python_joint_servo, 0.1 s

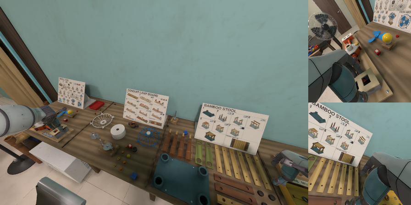R joints 20 90 -30 134 39 -65 79, 487 -427 1024, 0 0 -100, 94 -34 1, 50, tips 22 10 153, 22 106 154, 9 54 93. L joints 116 95 -140 78 51 -53 97, 376 954 882, 1 0 -100, -3 -100 0, 52, tips 21 -19 153, 34 -92 155, 9 -91 154. Torso joints 557. Base. Camera 126 29 1552, 76 27 -60, 34 -94 0
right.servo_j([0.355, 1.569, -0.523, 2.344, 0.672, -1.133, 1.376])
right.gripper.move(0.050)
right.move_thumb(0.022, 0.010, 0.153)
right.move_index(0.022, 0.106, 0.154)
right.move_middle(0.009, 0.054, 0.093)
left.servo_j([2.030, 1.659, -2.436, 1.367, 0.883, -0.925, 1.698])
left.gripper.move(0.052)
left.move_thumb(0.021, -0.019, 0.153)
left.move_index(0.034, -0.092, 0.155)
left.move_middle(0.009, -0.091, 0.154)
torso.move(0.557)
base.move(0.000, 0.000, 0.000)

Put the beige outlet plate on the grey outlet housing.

left.servo_j([2.029, 1.656, -2.438, 1.363, 0.886, -0.922, 1.699])
left.gripper.move(0.038)
left.move_thumb(0.022, -0.038, 0.150)
left.move_index(0.034, -0.082, 0.153)
left.move_middle(0.009, -0.082, 0.152)
